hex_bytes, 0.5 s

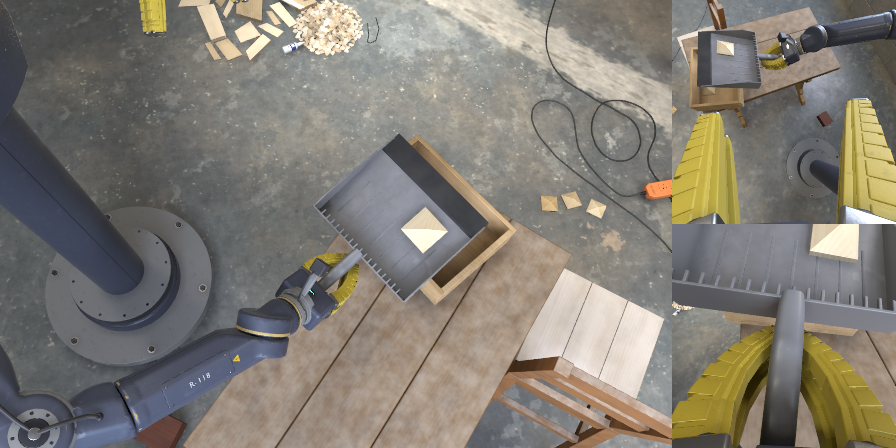R 48 1066 359, 61 48 64, 70 7 -71, 0. L -175 667 593, 32 73 -60, -78 -15 -61, 110. Camera 1926, 2 92 39, 100 -2 0

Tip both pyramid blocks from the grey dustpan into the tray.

8088017FD7F485F805FFE7FF8007FF800800800002
